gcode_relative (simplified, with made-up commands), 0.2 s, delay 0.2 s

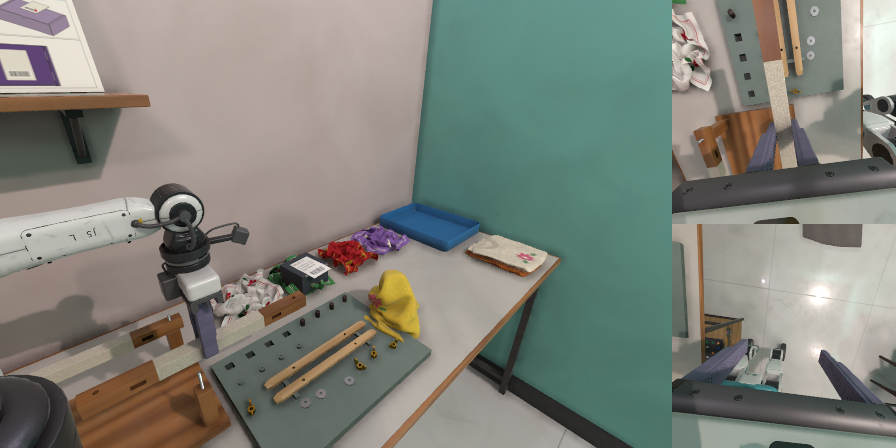R 416 -145 415, 0 0 -100, 0 -100 0, 128. L 235 535 196, 0 0 -100, -2 -100 0, 25. Base. Head 49 24. Camera 131 69 617, 60 69 -41, 75 -66 0

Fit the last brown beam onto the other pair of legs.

T2 G91 G1 X0.0 Y0.0 Z0.0 A0.0 B0.0 C0.0 S1.5
M100 (base) -27.7 0.0 0.0
